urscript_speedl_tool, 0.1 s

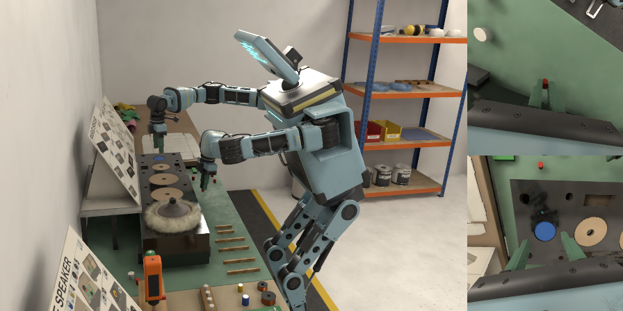R -324 655 1877, 1 100 0, 47 -1 -88, 61. L -108 785 1753, -14 99 -6, 47 1 -88, 12. Base. Camera 835, 1 34 94, 100 -3 0

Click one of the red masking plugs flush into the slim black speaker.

speedl(in_tool([0.000, 0.000, 0.000, 0.00, 0.00, 0.00]), a=5) # right
rq_move(113) # right
speedl(in_tool([-0.003, -0.001, -0.015, 0.00, 0.00, 0.00]), a=5) # left
rq_move(255) # left
set_base([0.000, 0.000, 0.00])
